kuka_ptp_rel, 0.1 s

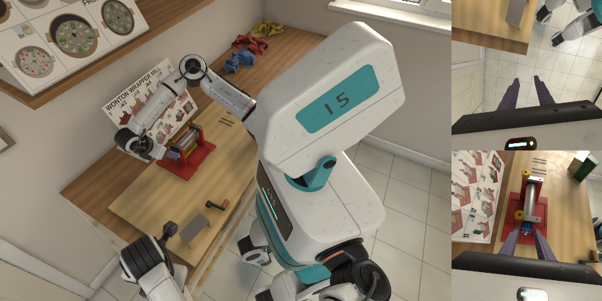R joints -53 137 37 93 -67 100 -9, 380 -406 980, -44 -36 -83, -65 76 1, 41. L joints 103 27 -83 93 -78 102 129, 459 98 1049, 1 0 -100, -88 48 -1, 41. Torso joints 353. Base. Camera 358 279 1773, -19 -61 -77, -96 29 0

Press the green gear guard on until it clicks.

R: PTP_REL {A1 1.70, A2 0.28, A3 -0.35, A4 0.36, A5 1.10, A6 -0.11, A7 5.75}
